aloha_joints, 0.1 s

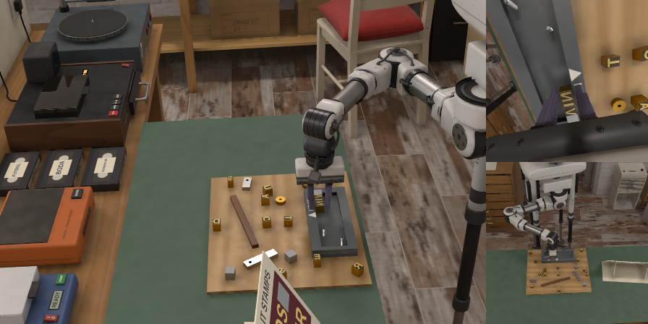R joints 89 90 -88 132 -89 92 -33, 568 -138 45, 0 0 -100, 97 -25 0, 28. Torso joints 626. Base. Camera 1080 1266 1150, -19 -81 -55, -96 26 -5
[1.555, 1.563, -1.530, 2.308, -1.548, 1.601, -0.569, 0.26, 0.626, 0.000, 0.000, 0.000]

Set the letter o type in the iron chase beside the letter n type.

[1.555, 1.579, -1.496, 2.306, -1.514, 1.615, -0.566, 0.26, 0.626, 0.000, 0.000, 0.000]
